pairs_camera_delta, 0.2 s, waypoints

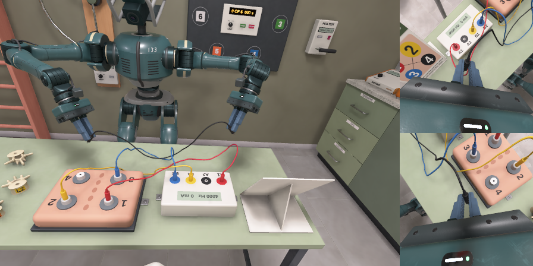R -380 10 709, 40 89 22, -34 37 -87, 12. L 112 -20 712, -42 91 5, -60 -32 73, 12. Base. Camera 564, 9 -84 -53

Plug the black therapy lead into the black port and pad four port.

R: position x=-9 y=+34 z=-47 rotation rx=-5.5 ry=+12.5 rz=-10.1 grip=-12 | L: position x=-56 y=+56 z=-54 rotation rx=-7.8 ry=-14.5 rz=+7.7 grip=-12 | base forward=+0 left=+0 turn_left=+0.0
